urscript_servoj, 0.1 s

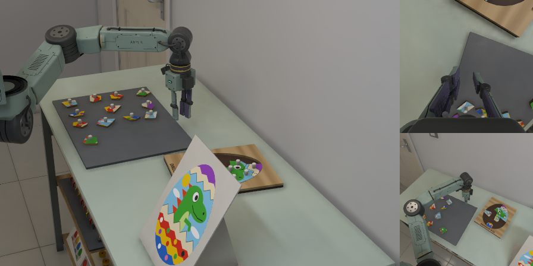R joints -58 106 88 88 -106 -92 41, 769 120 906, 0 0 -100, -95 -32 0, 28. Torso joints 611. Base. Camera 126 -1505 1766, 35 81 -47, 92 -39 2
servoj([-1.0065, 1.8415, 1.5376, 1.5279, -1.8423, -1.6097, 0.7117])
rq_move(195)
set_torso([0.611])
set_base([0.000, 0.000, 0.0000])

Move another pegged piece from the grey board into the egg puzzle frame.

servoj([-1.1199, 1.8297, 1.5228, 1.5409, -1.8314, -1.6204, 0.8615])
